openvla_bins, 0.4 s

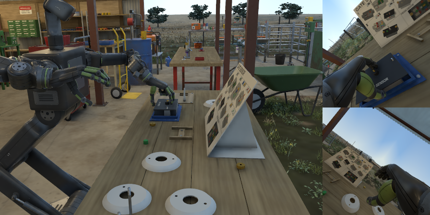R -198 -47 919, 71 63 31, 69 -72 -11, 70, tips 15 5 125, 21 89 126, 4 89 125, -12 90 122, -27 91 108. L 6 -25 1483, 16 96 24, -98 13 17, 76, tips 15 -1 124, 23 -92 126, 7 -92 125, -10 -41 64, -22 -40 58. Base. Camera 460, -3 -96 -29

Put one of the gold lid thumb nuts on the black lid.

128 128 128 128 128 128 184 128 128 128 128 128 128 128 128 128 128 128 128 128 128 128 127 114 121 128 128 128 167 128 119 128 128 136 128 128 137 128 128 129 129 128 128 128 128 128 128
